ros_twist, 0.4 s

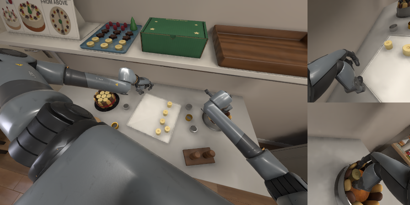R 607 -154 67, -1 0 -100, 75 -66 -1, 21, tips 16 20 124, 26 73 125, 6 44 71, -13 40 63. L 489 320 106, 0 -1 -100, -97 26 0, 19, tips 17 -22 108, 26 -71 109, 6 -44 75, -13 -40 67. Base. Head 30 56. Camera 111 36 659, 49 28 -83, 50 -87 0

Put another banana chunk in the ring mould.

right_twist: {linear: {x: 0.000, y: 0.000, z: 0.041}, angular: {x: 0.00, y: 0.00, z: 0.00}}
right_gripper: {position: 0.023}
right_thumb: {thumb_x: 0.000, thumb_y: 0.000, thumb_z: 0.000}
right_index: {index_x: 0.000, index_y: 0.000, index_z: 0.000}
right_middle: {middle_x: 0.000, middle_y: 0.000, middle_z: 0.000}
right_ring: {ring_x: 0.000, ring_y: 0.000, ring_z: 0.000}
left_twist: {linear: {x: 0.000, y: 0.000, z: 0.000}, angular: {x: 0.00, y: 0.00, z: 0.00}}
left_gripper: {position: 0.019}
left_thumb: {thumb_x: 0.000, thumb_y: 0.000, thumb_z: 0.000}
left_index: {index_x: 0.000, index_y: 0.000, index_z: 0.000}
left_middle: {middle_x: 0.000, middle_y: 0.000, middle_z: 0.000}
left_ring: {ring_x: 0.000, ring_y: 0.000, ring_z: 0.000}
cmd_vel: {linear: {x: 0.000, y: 0.000}, angular: {z: 0.000}}
head: {pan: 0.00, tilt: 0.00}
